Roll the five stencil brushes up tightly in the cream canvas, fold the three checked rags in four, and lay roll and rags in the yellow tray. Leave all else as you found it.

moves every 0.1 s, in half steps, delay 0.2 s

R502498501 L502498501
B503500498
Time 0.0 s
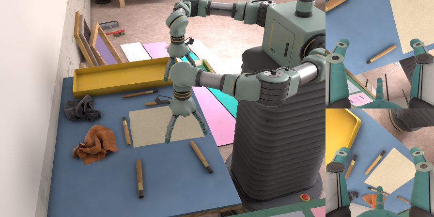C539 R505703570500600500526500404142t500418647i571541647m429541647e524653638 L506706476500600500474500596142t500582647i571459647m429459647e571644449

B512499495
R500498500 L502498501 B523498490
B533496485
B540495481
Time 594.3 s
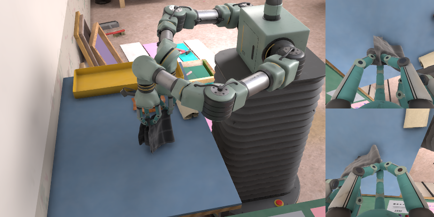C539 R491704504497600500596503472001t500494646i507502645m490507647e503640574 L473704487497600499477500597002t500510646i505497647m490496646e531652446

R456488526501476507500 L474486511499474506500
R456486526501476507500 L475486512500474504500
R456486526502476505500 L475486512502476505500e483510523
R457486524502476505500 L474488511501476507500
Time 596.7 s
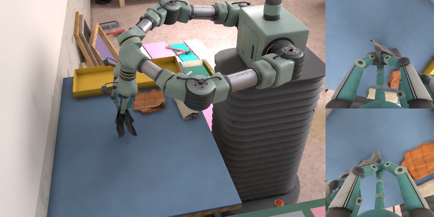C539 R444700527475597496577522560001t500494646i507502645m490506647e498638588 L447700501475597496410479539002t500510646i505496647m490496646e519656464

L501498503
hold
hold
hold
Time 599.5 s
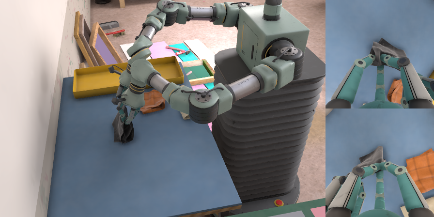C539 R447710528464593494570531564001t500494646i507502645m490506647e496642595 L451715503464593494412469535002t500510646i505496647m490496646e523666458

R544506511 L544506508
R543506510 L544506508
R543506510499500502500 L544504508
R544506508 L544504508499500502500e507490488
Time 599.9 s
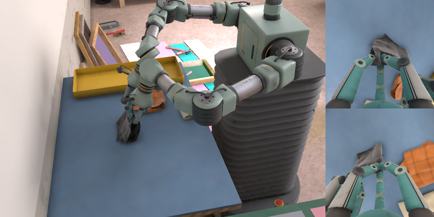C539 R454712529464593494570531564001t500494646i507502645m490506647e496641599 L458716504464593494412468535002t500510646i505496647m490496646e525665454

R544508508 L543506510
R541514509 L541510509
R538518510 L537512507
R536522509 L536516506
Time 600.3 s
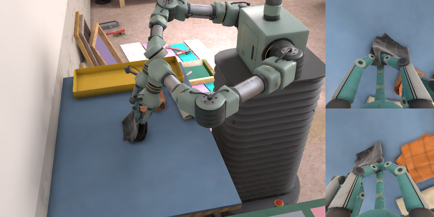C539 R462714530463593494570532564001t500494646i507502645m490506647e496641601 L466718505463593493412467535002t500510646i505496647m490496646e527664451

R535526508 L536518506
R535526508 L536516506
R535526508 L535516508
R535524508 L535518508
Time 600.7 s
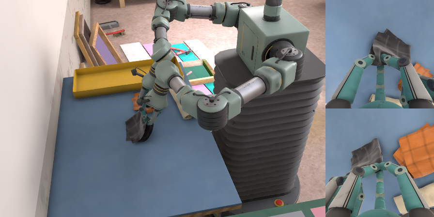C539 R468718532463593494570532564001t500494646i507502645m490506647e495642602 L472721506463593494412467535002t500510646i505496647m490496646e529665449

R535524508 L535518508
R535526508 L533520507
R533528507 L531522506
R530530507 L531524506
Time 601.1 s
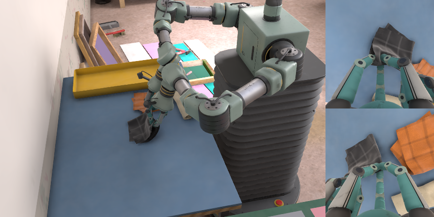C539 R474722533463593494570532564001t500494646i507502645m490506647e495644603 L478724507463593493412467535002t500510646i505496647m490496646e530667448

R528530506 L531526506
R530530507 L531526506
R531530506 L528524506
R527526505 L527522505
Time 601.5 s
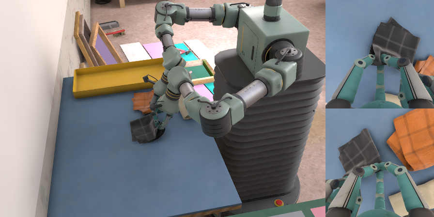C539 R479728534463593494570532564001t500494646i507502645m490506647e494648602 L483729508463593493412468535002t500510646i505496647m490496646e531670447

R522522505 L522518505
R518516505 L518514505
R514510503 L513510505e500498500
R510504503 Le499496502
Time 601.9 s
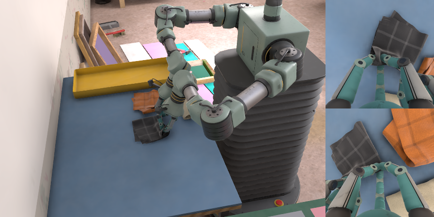C539 R484733534463593494570532564001t500494646i507502645m490506647e494651601 L488734508463593493412467535002t500510646i505496647m490496646e532673446

R504500502
hold
hold
hold
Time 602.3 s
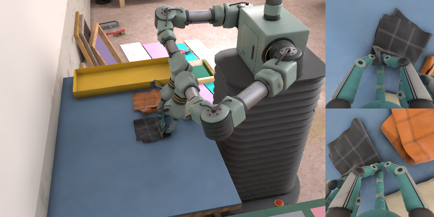C539 R485735534463593494570532564001t500494646i507502645m490506647e494652601 L489735509463593493412467535002t500510646i505496647m490496646e532673446

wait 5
R501498503t500513492i484493489m519488487 L503496499t500487493i482512487m518508489
Rt500501497i495499496m508495494 Lt500497497i495504494m507502495
R502498505t500488500i508507500m495502499 Lt500509500i510496499m495495499
Rt500484501i513510502m490505500 L503496499t500513501i515492500m490492501
R502496505t500484501i514511502m489506501 Lt500513502i516491501m489491502
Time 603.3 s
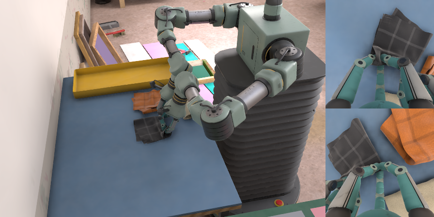C539 R485735535463593494570532564002t500493646i507502645m490506647e494652601 L490735508463593494412468535002t500510646i505496647m490496646e532673446

Rt500492500i508505501m493504501 L503496499t500506501i509495501m493495501
R503496504t500498500 L503496499
R503496504 L503496499
L503496499
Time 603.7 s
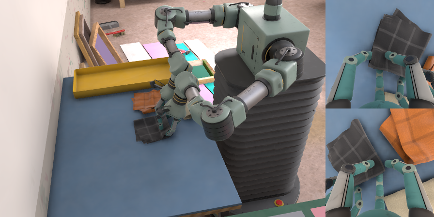C539 R485735535463593494570532564031t500476646i520512646m480511646e494652602 L490735508463593493412468535030t500523647i520488646m480488646e533673446

Rt500501500
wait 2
R504494505 L506494501
R508492507 L511492501
R511486508 L515488501
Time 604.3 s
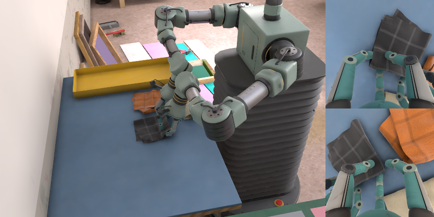C539 R485735535463593494570532564030t500477646i520512646m480512647e494652602 L490735508463593494412468535031t500523647i520488646m479488646e533673445

R514482508 L516484500
R513478509 L518478496
R510474510 L516474495
R508472511 L515472494
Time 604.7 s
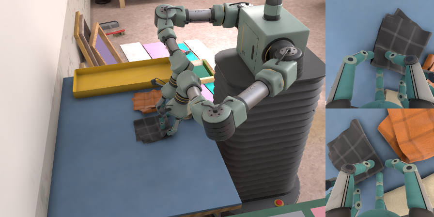C539 R487733536463593494570532564030t500477646i520512646m480512647e494650603 L492733508463593493412468535031t500523647i520488646m479488646e533672445

R504470509 L510470494
R504470509 L508470493
R502468508 L508468493
R501470510 L508468493
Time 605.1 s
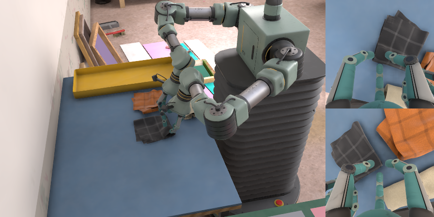C539 R488729538463593494570532564030t500477646i520512646m480512647e494647604 L494729506463593494412467535031t500523647i520488646m479488646e534669443

R501470510 L508470493
R502472508 L507472492
R503476506 L506476494
R502480505 L505482496
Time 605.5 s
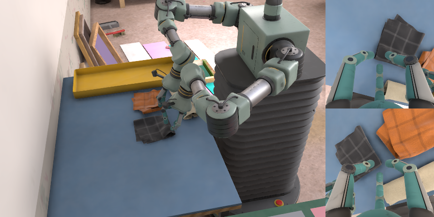C539 R488724539463593494570532564030t500477646i520512646m480512647e495643606 L495724505463593494412467535031t500523647i520488646m479488646e535665441

R500486504 L505486498
hold
R501496503
hold
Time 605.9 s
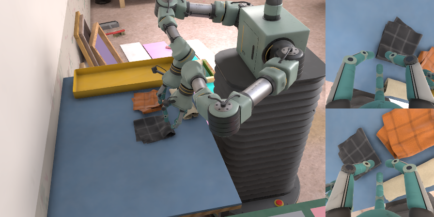C539 R488720540463593494570532564030t500477646i520512646m480512647e495641608 L496721503463593494412468535031t500523647i520488646m479488646e536663440

hold
R506488510500502500500 L505486491t500507500i506497501m495497501
R507480520498504499500 L508476477
R510466535498506499500 L513460459i505497500
R512456545496508498500 L517450448m498499500
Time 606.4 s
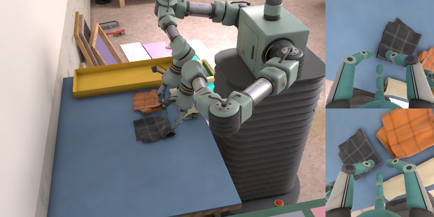C539 R488719541463593494570532563030t500477646i520512646m480512647e495640608 L496719502463593493412468535037t500527647i523487647m477487647e537663440

R514446553496510498500 L522438435
R516444559496510498500 L526434428
R516446559496510498500 L529434422498498499500
R514450558496510498500 L533438420496494498500
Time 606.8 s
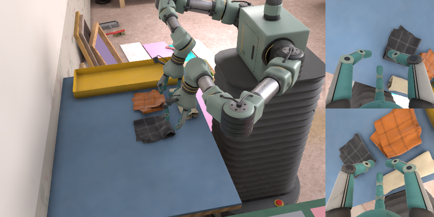C539 R490712549464593494574533559030t500477646i520512646m480512647e496636616 L499711492463593494412467535044t500530647i526485647m475485647e544658432

R512458552496510498500 L541446417496490495500
R512464548496510498500 L548454417494486494500
R511472542496508498500 L554460418492482493500
R510476540498508499500 L557464417491480495500
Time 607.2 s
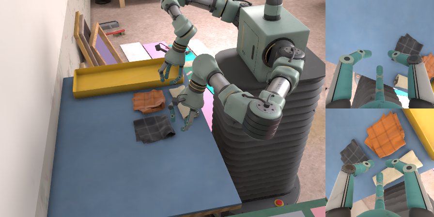C539 R492703558464593494578533554030t500477646i520512646m480512647e499630627 L505700477465593491410469532044t500530647i526485647m474485647e559652423

R510478540499508497500 L559466418489480494500
R511476538499508497500 L559466418489480494500
R511476538498506499500 L559466418489480494500
R510478540498506499500 L557466417489480496500
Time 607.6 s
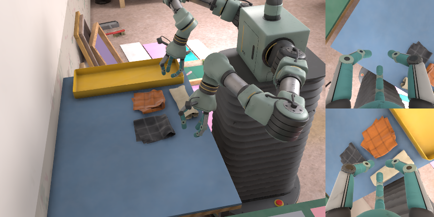C539 R494699565465594494581533549030t500477646i520512646m480512647e502628635 L515694462469593482406474523044t500530647i526485647m474485647e573648417

R510478540496506498500 L559466418489480496500
R509478537496506498500 L558466420490480497500
R509480534498506499500 L551470428490482497500
R507484529498506499500 L544474440492484498500
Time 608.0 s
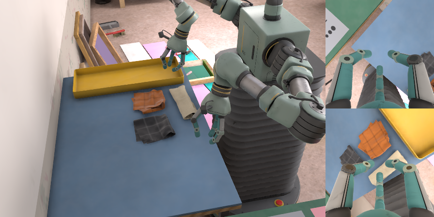C539 R496696572466594494583533545030t500477646i520512646m480512647e505627642 L526689446474593473404477513044t500530647i526485647m474485647e587648414

R506488522 L534480455492488498500
R504490518498504499500 L525484466494492499500
R503492511500502500500e506492506 L515490481
L507492492498498499500
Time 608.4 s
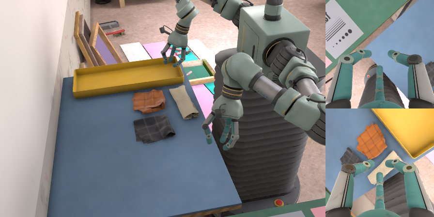C539 R497693577466594494584533542030t500477646i520512646m480512647e508626648 L533685435478592467402479505044t500530647i526485647m474485647e598649412

R503498504 L502496501
hold
hold
hold
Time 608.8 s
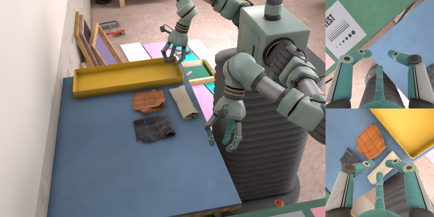C539 R497692577466594495585533542030t500477646i520512646m480512647e509625649 L534684433479591465402479504044t500530647i526485647m474485647e600649412

hold
B500501502
B500502509
B501505518
B501508528
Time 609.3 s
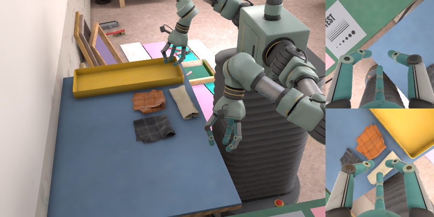C539 R497693577466594494585533542030t500477646i520512646m480512647e509625649 L534684433479591465402479504044t500530647i526485647m474485647e600649412

B501511537
B501513546
B501515554
B501517561
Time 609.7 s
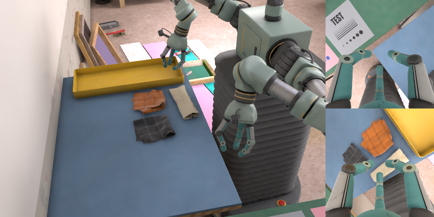C539 R496693566467594492581533548030t500477646i520512646m480512647e502625639 L544684425482591464402479496044t500530647i526485647m474485647e611649409

B501518567
B501520572
B501521576
B501522579
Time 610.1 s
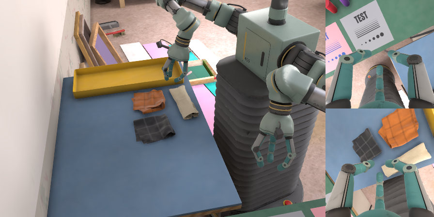C539 R497693544468594487573533560030t500477646i520512646m480512647e491625612 L566684412488591461404479481044t500530647i526485647m474485647e638649406

B501522581
B501523582
B501523582
B501522580
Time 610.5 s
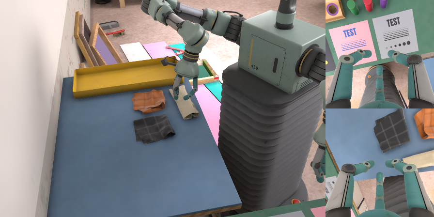C539 R506693506473594479555533577030t500477646i520512646m480512647e483625575 L607684397498592460412479457044t500530647i526485647m474485647e675649409

B501521577
B501520573
B501519568
B501517561
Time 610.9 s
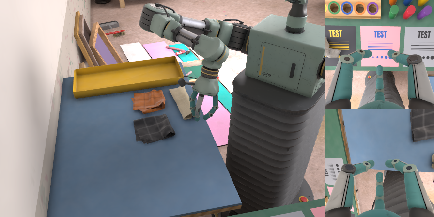C539 R521693478478594474537533587030t500477646i520512646m480512647e484625537 L642684392506592460423479439044t500530647i526485647m474485647e710649421

B501515554
B501513547
B501511539
B501508529
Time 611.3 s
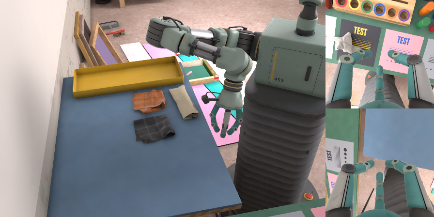C539 R541693454484594470518533593030t500477646i520512646m480512647e491625507 L678684396515592462438479424044t500530647i526485647m474485647e734649436

B501505520
L498496504 B500503510
hold
hold
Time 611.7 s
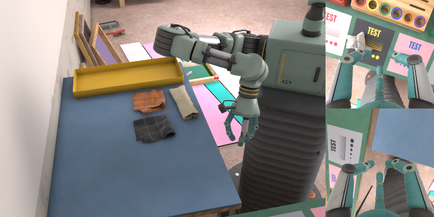C539 R551693445487594469509533594030t500477646i520512646m480512647e496625493 L693684400518592464445479419044t500530647i526485647m474485647e745649444

hold
hold
Lm499500500
L508504502502498501500t500509500i507496500m492496500
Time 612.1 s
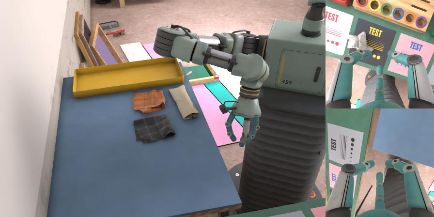C539 R552693445487594468509533594030t500477646i520512646m480512647e497625493 L694684401519591464446479419044t500530647i526485647m474485647e746649445

L514512503503494504500t500510500i509495500m491495500
L526524503506490506500i507496500
L535532503510488508500
L545542502513486509500
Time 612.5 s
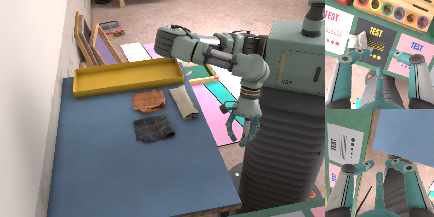C539 R552693444487594468509533594030t500477646i520512646m480512647e497625492 L695685400518592465447480418057t500537647i531482647m469482647e747650446

L549546502513484509500
L552550501513482509500
L554550502513482509500
L554550502513482509500
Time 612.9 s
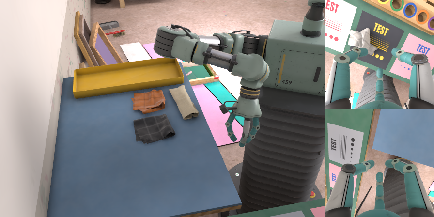C539 R552693445487594468509533594030t500477646i520512646m480512647e497625493 L703693400516595473455483412064t500540647i534480647m465480647e751655452

L552548501514482508500
L545542502512484507500
L538536501511486506500
L529526502509490505500
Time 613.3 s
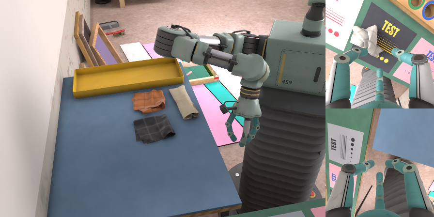C539 R552693445487594468509533594030t500477646i520512646m480512647e497625493 L712702401513598483466489407064t500540647i534480647m465480647e754658459

L521518503505492503500
L511510504
L505502503
hold
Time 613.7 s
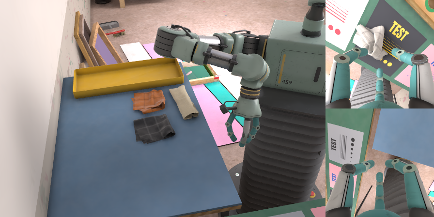C539 R552693445487594468509533594030t500477646i520512646m480512647e497625493 L718708401510599490473494404064t500540647i534480647m465480647e755659461

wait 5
L497496501
hold
hold
hold
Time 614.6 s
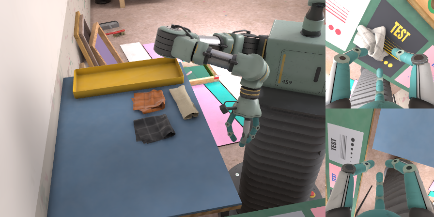C539 R552693445487594468509533594030t500477646i520512646m480512647e497625493 L719709401511599491474494404064t500540647i534480647m465480647e755659462

L504502502502498501500t500495500i496502500m504502500
L505510498503496504500t500487500i490506500m511506500
L511520497505492507500t500491500i492504500m508504500
L513528493507490508500t500495498i493504498m507504498
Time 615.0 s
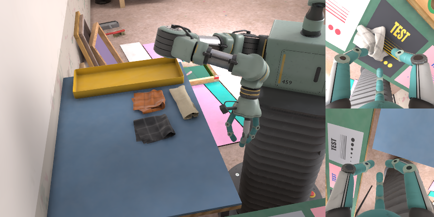C539 R552693445487594468509533594030t500477646i520512646m480512647e497625493 L719709400510599491475494403059t500537647i532481647m467481647e755659461

L516534491508486511500t500497500i497501500m503502500
L517538489508486511500t500495499i495503499m506503498
L518542492508486511500t500490497i489507496m512507495
L516544493507488508500t500498500i498501500m503502500
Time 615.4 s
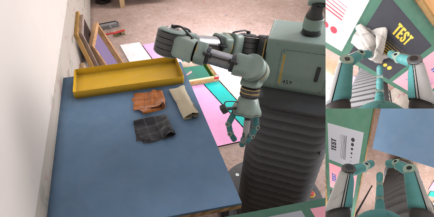C539 R552693445487594468509533594030t500477646i520512646m480512647e497625493 L721715399505600496482497402041t500528646i525486646m476486646e755660461

L511546497t500503501i503498501m496498502
L505546498503496504500t500505502i505497503
L501540503m496498501
L499534502
